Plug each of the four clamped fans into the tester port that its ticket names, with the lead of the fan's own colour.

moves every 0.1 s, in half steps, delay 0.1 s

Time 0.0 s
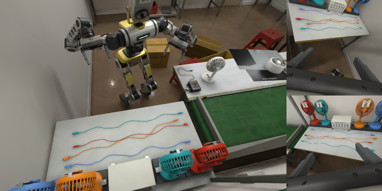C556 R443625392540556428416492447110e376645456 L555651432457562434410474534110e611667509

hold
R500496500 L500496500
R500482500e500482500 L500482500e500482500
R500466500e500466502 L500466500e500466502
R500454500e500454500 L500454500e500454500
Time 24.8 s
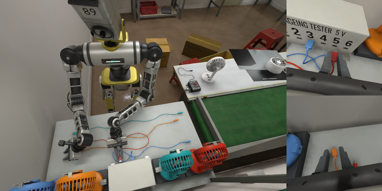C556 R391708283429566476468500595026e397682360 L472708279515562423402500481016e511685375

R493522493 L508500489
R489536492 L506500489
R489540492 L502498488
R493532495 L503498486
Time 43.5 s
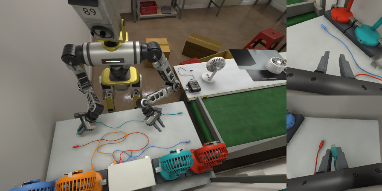C556 R406705316439565454440500580015e402691398 L538701320561563452438499421027e557679394

R611484475500464500500e512500449 L561506477500464502500
R613490475500464500500e518498449 L562506475502466502500
R613492473500464498500e528496452 L562506475502466502500
R614494471500464498500e532494453 L561508477502464500500
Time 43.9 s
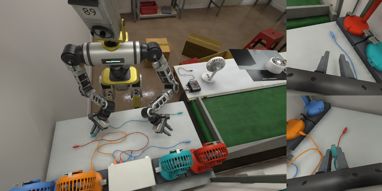C556 R430701311453565440421499561015e405691388 L551702315570564470461499408027e555679388

R614498471500464500500e529490447 L561510477500464500500
R612500471498464500500e532488449 L561510477500464502500
R612502469500464498500 L561512477500464502500
R612504467500464498500 L559514481500466502500
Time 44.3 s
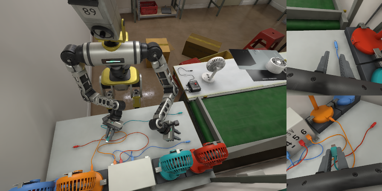C556 R455700304471565429407499538015e412689377 L565704310575565491488500401027e552678380

R611506465500464498500e539480457 L554516484502466502500
R609510462500464500500e531474445 L539516489502470502500
R606514456500464500500e533470445 L521514496500478502500
R595524449500464498500 L508508500500488500500
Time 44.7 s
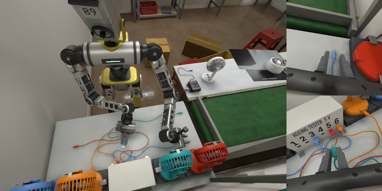C556 R479701297490565424401499512015e421685367 L576708306574566511514501401027e550676371

R582530445500466498500
R552528453500470498500
R525522468500476498500
R505514483500486498500
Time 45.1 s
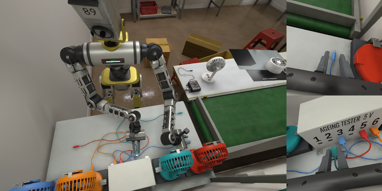C556 R497706286509565424401499487015e427679358 L577709306573567515519501402027e549675369

hold
hold
hold
R498500500
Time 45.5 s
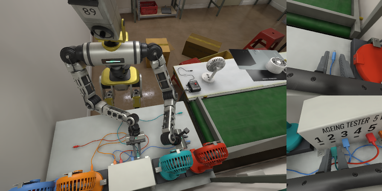C556 R497708284515565425402500481015e425679357 L577709306573566514519501402027e549675369

hold
R498500500
hold
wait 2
R502500492 L506510499
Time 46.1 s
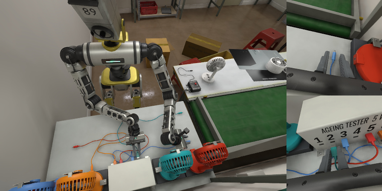C556 R497708284514565425402500481015e425679357 L577709306573566514519501402027e549675370

R505500487 L512522500
R506500481 L514534501498500500500
R504500478 L514538501
R499496471496500499500 L509532498
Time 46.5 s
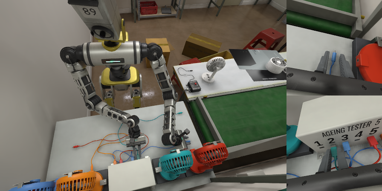C556 R498708281514565425402500481015e426678356 L580714306573566514519500402027e549676370

R497494463494502501500 L502520498
R496494469494502501500 L500510498
hold
hold
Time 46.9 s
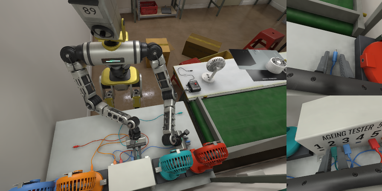C556 R498708279514565425402500481015e427676354 L581717307574566514519500402027e548676370

R496496487496500499500 L500502498500500500473
R498500500500500500500
R500500502
R500500502
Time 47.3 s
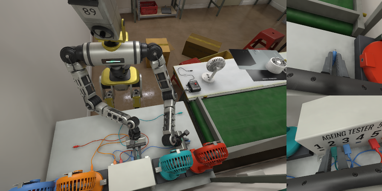C556 R498708279514565426402500481015e427677354 L581717306574566514519500402010e548676370

hold
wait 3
R500500502500500500511
hold
hold
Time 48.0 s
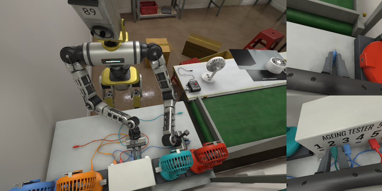C556 R498708279514565425402500481026e427677355 L581717306574566514519500402010e548676370

hold
R495480515 L500494498500502502500
R488446542 L499480496498504502500
R487440546 L488460489496506501500
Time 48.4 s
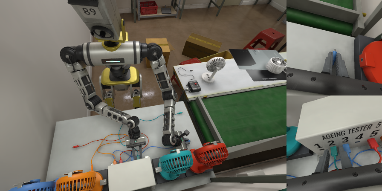C556 R498707281514565425402500481026e426677355 L581717306573567513518500402010e548676370

R493468523 L467444479494510501500
R499494504 L448444476494512501500
L430454480494510501500
L422462493495510503500
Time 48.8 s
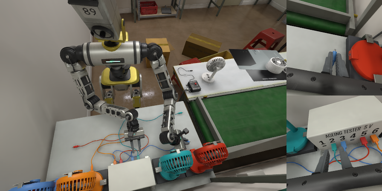C556 R496699287514565426402500481026e424679356 L574707302573568506512496401010e548676370

L420468505495512503500e464520505
L436476514494510501500e449532519
L462484519496508499500e461528525
L483492515498504500500e482516519
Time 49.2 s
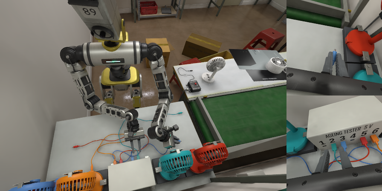C556 R496699287514565425402500481026e424679356 L558700303572569496504491400010e541680371

Le494506509
L500500502500500500500
hold
hold
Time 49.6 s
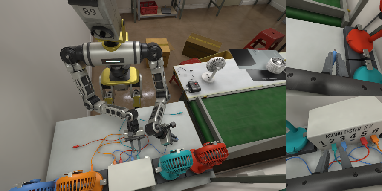C556 R496699287514565425402500481026e424679356 L556698305572569494502490400010e538682373

hold
hold
R502500500
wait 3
B495500495
